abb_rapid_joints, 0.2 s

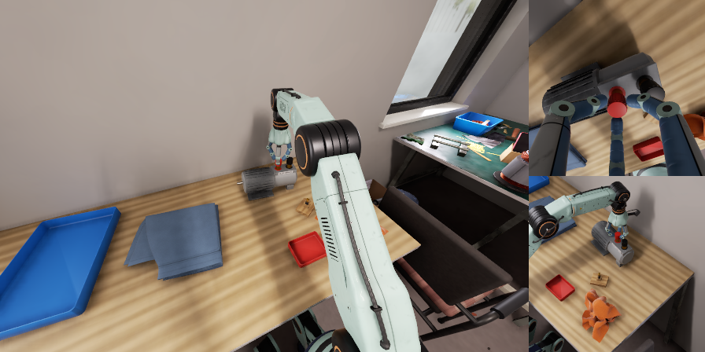R joints 25 36 52 5 83 137, 557 -246 165, 0 0 -100, -95 -31 0, 31, tips 0 -24 146, 20 12 147, -21 12 147. Torso joints 148. Base. Head -34 40. Camera 54 163 608, 64 -42 -64, -55 -83 0
MoveAbsJ [24.6,35.8,51.5,4.9,82.5,137.1], vmax, fine, tool0;
g_MoveTo 31.5;
Set_thumb [0.0,-23.6,146.5];
Set_index [20.1,12.2,146.8];
Set_middle [-20.8,12.2,146.5];
Set_torso [148.3];
Set_base [0.0,0.0,0.0];
Set_head [-33.6,40.0];

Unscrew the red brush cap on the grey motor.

MoveAbsJ [24.7,35.8,52.0,5.0,82.1,163.5], vmax, fine, tool0;
g_MoveTo 22.5;
Set_thumb [0.0,-19.3,146.5];
Set_index [15.7,9.5,146.8];
Set_middle [-17.2,9.5,146.5];
